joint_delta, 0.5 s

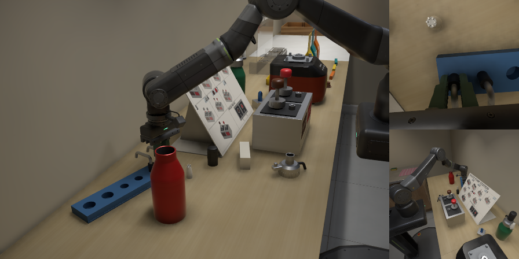R joints -30 74 45 0 61 49, 693 286 38, 0 0 -100, 33 94 0, 16. Torso joints 533. Base. Camera 244 1118 540, 35 -85 -40, -93 -37 -4

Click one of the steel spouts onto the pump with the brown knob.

R498398627503476405484 B500500500
